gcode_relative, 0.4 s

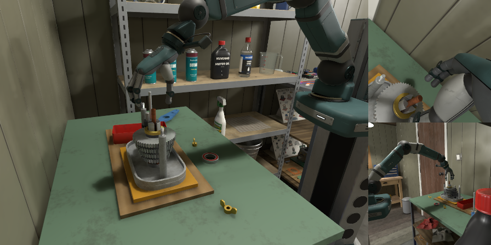R 728 212 1009, 0 0 -100, 96 28 0, 62, tips 15 8 124, 24 85 125, 7 85 126. Camera 716 764 1176, -11 -92 -38, -99 12 1

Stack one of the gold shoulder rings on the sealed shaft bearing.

G91 G1 X0.2 Y0.4 Z-7.9 A0.0 B0.0 C0.0 S62.2
